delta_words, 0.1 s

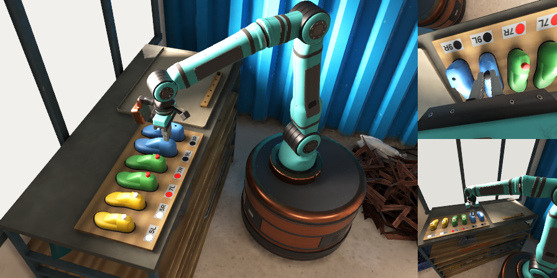R -143 923 968, 1 100 0, -28 0 -96, 14. Camera 1025, 1 70 72, 100 -1 0

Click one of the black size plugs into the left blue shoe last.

R down 12 close 14
